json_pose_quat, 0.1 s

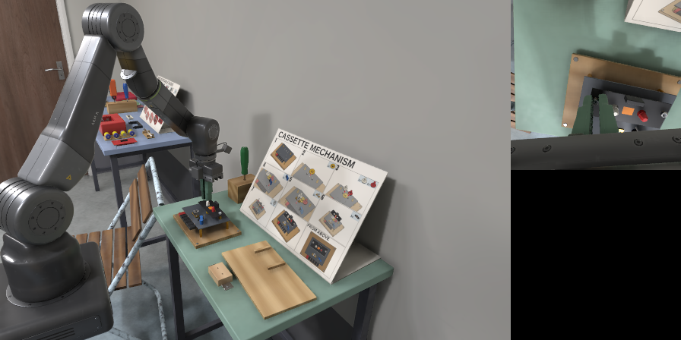R 511 196 79, 0 0 -100, 35 -94 0, 8. Camera 165 -759 607, 44 80 -40, 88 -47 2
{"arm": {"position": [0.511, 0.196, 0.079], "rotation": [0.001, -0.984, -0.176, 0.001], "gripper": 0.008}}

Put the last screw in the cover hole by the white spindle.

{"arm": {"position": [0.510, 0.195, 0.077], "rotation": [0.001, -0.986, -0.169, 0.001], "gripper": 0.000}}
